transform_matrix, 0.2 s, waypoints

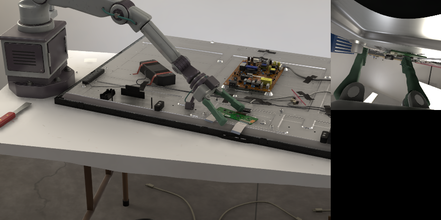R 692 -218 58, 77 -37 -52, 46 89 4, 86. Camera 772 -1706 809, -17 88 -45, 98 18 0
matrix: -0.452 0.458 0.766 0.692 0.268 0.888 -0.373 -0.218 -0.851 0.037 -0.524 0.058; gripper: 0.086

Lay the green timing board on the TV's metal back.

matrix: -0.452 0.458 0.766 0.692 0.268 0.888 -0.373 -0.218 -0.851 0.037 -0.524 0.055
